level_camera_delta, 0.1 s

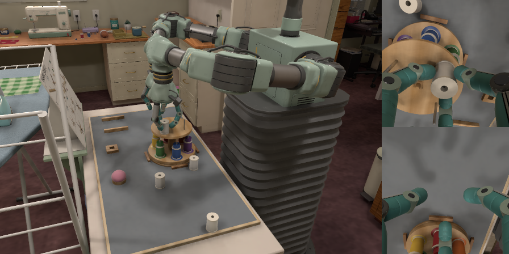R -118 525 1129, 0 100 0, 100 0 -9, 50, tips 0 -33 146, 29 17 146, -29 16 147. L -78 480 902, 0 100 0, -47 0 -88, 27, tips 0 20 146, 19 -11 146, -20 -11 146. Base. Camera 638, 1 48 88, 100 -2 0

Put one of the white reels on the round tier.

R500500500500500500501t500500500i500500500m499500500 L501487500500500500506t500504500i503498500m497498500 B500500500
